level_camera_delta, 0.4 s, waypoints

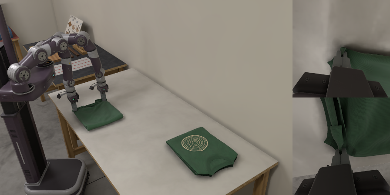R -593 1108 1806, 0 100 0, 51 0 -86, 5. L -395 1107 1929, -1 100 0, 52 1 -86, 5. Base. Camera 1137, -3 50 87, 100 6 0

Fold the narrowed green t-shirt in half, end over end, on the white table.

R500500500500500500515 L500500500500499500515 B500500500
